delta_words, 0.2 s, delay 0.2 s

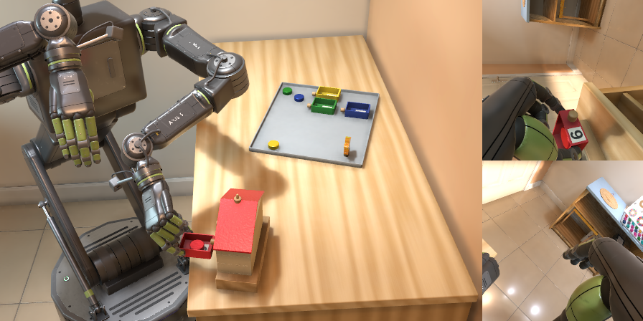R -314 640 913, 0 100 1, 28 1 -96, 96, tips 15 -12 123, 21 106 124, 4 106 125, -13 107 122, -28 104 102. L -163 911 908, 65 75 -12, 18 0 98, 29, tips 15 -17 124, 16 -76 125, 6 -45 63, -10 -43 56, -22 -42 51. Base. Camera 1000, -3 61 79, 100 4 0

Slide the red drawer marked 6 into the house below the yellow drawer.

R right 0 tipaway 0 L right 12 near 3 close 15t502476495i502523494m500500500r500501501l501500500 B500500500
